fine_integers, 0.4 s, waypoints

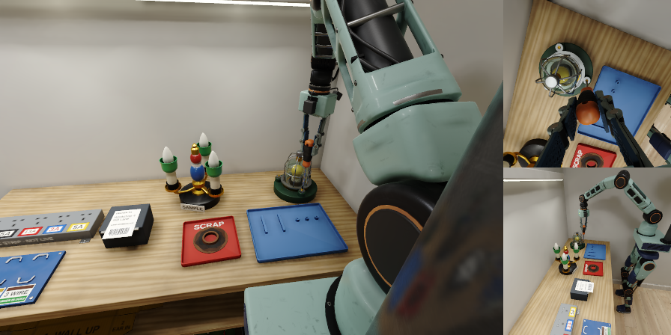R 601 -117 234, 0 0 -100, -80 -60 0, 31. Base. Camera -87 187 580, 85 -13 -51, -14 -99 2
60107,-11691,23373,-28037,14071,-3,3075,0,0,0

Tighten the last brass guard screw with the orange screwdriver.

60023,-11520,22767,-18324,25566,-49,31,-1,2,2
